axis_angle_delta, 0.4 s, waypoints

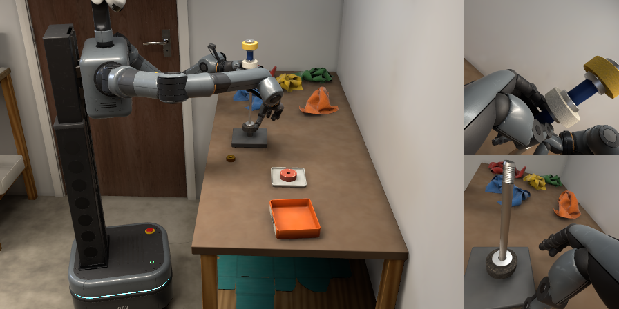R 624 -230 111, -24 24 -94, 69 73 1, 95, tips 17 -10 123, 29 101 125, 6 103 124, -13 40 67. L 583 -134 275, 16 -99 1, -99 -16 0, 17, tips 17 -31 123, 25 -65 124, 6 -65 124, -14 -43 56. Camera 188 -1934 934, 16 86 -48, 98 -18 0

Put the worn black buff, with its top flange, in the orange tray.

right position: -0.4 2.9 0.3; rotation: 0.65 0.69 -0.32 5.4; gripper: 9.5; thumb: 0.0 0.0 0.1; index: 0.0 0.2 0.0; middle: 0.0 0.0 0.0; ring: 0.0 0.0 0.0
left position: 0.1 5.2 0.7; rotation: -0.01 0.02 1.00 5.3; gripper: 0.3; thumb: 0.4 -2.4 -0.9; index: -0.1 1.4 -0.5; middle: 0.0 0.8 -0.3; ring: 0.0 0.0 0.0
